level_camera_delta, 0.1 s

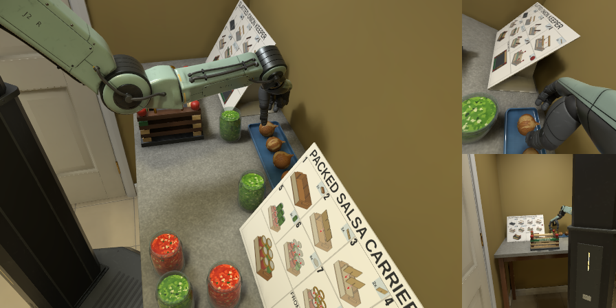R 131 616 855, 0 100 -1, 41 1 91, 62, tips 19 16 149, 31 97 150, 8 97 150, -14 48 80. Base. Camera 711, 1 68 73, 100 -2 0

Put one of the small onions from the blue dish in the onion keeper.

R501511501500499500501t500500500i500501500m500500500r500500500 B500500500
